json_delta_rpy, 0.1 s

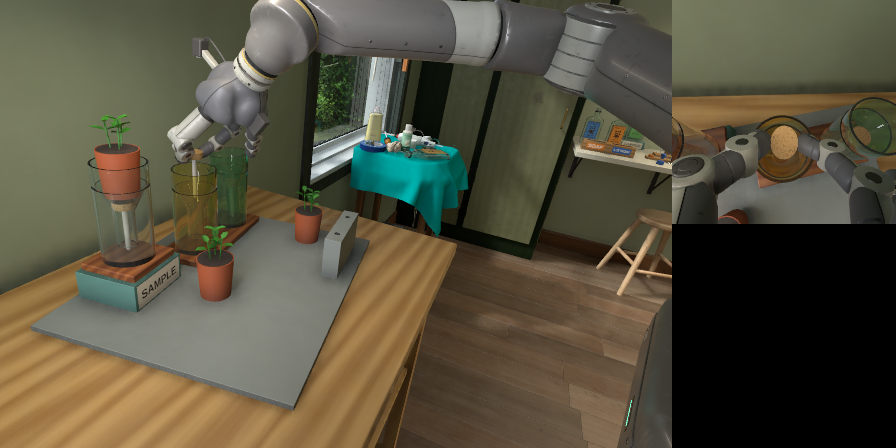R 818 15 206, 63 11 -76, 18 -98 0, 23, tips 0 -24 176, 30 110 168, 0 22 178, -30 112 167. Camera 211 411 413, 55 -73 -42, -77 -64 10

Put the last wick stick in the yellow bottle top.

{"arm": {"position": {"x": 0.2, "y": 0.0, "z": -3.6}, "grip": 0.05}}
